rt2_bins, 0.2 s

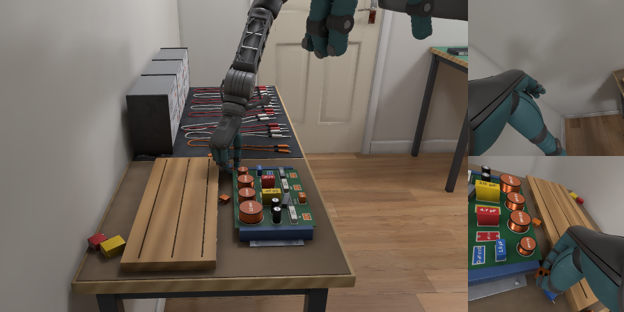R 325 -312 23, -13 8 -99, 88 46 -8, 5, tips 15 31 124, 16 59 125, 7 44 70, -10 41 62. L 449 243 459, 0 0 -100, -100 0 0, 96, tips 15 12 123, 21 -106 124, 4 -106 125, -13 -107 122. Base. Camera 702 497 514, -38 -81 -45, -90 43 -1

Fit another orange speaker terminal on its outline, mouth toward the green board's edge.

0 128 128 141 128 128 128 255 128 128 128 128 128 128 128 128 127 128 128 127 128 128 128 128 128 128 0 128 128 128 128 128 128 128 128 128 128 128 128 128 128 128
